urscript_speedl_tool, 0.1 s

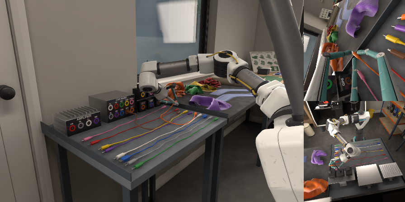R 131 316 1166, 53 50 69, -30 87 -40, 21, tips 0 -17 199, 14 8 199, -15 9 199. Base. Camera 357, 0 26 97, 100 0 0

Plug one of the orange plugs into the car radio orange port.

speedl(in_tool([0.000, 0.013, 0.009, 0.00, 0.00, 0.00]), a=5)
rq_move(224)
set_thumb([0.000, 0.000, 0.000])
set_index([0.000, 0.000, 0.000])
set_middle([0.000, 0.000, 0.000])
set_base([0.000, 0.000, 0.00])
